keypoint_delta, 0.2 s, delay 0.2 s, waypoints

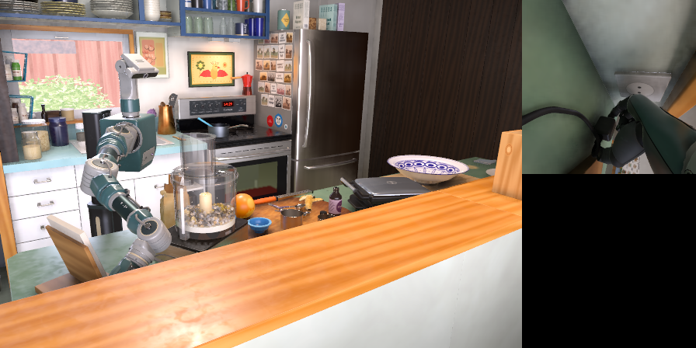R -367 586 833, -70 70 -14, 23 3 -97, 34, tips 15 13 125, 15 80 126, 6 43 73, -10 40 65, -22 39 58. Base. Camera 612, 0 27 96, 100 -1 0

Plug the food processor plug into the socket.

R501500501498500502501500494t500498500i500502500m500500500r500500501l501500502 B500500499
